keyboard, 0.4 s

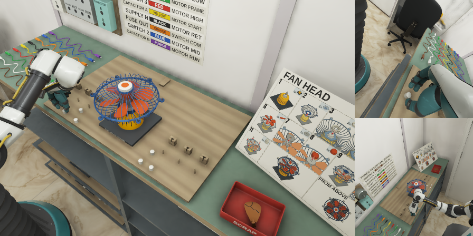R -406 687 704, 0 100 -1, -80 0 60, 23, tips 15 28 125, 23 66 126, 6 66 125, -10 40 66, -22 39 60. Base. Camera 731, 1 72 69, 100 -1 0

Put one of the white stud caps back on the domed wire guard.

> f14 i1 q1 x3 thumb 0 -2 0 index 0 1 0 ring -1 0 0
